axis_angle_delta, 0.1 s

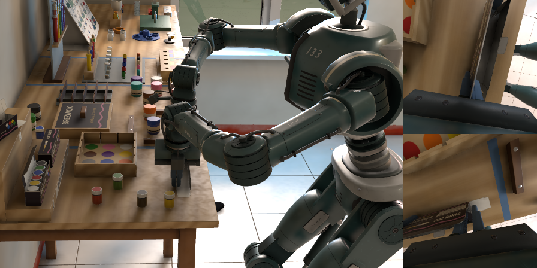R 416 -125 35, 5 1 -100, -12 -99 -1, 12. L 434 27 16, -1 -28 -96, -100 4 0, 0. Base. Camera 536 1478 780, -10 -91 -40, -99 9 4

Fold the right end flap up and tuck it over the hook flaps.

right position: -0.4 -0.5 1.9; rotation: 0.43 0.43 0.80 5.0
left position: 0.0 0.0 0.0; rotation: 0.02 -0.12 -0.99 0.2; gripper: 0.0
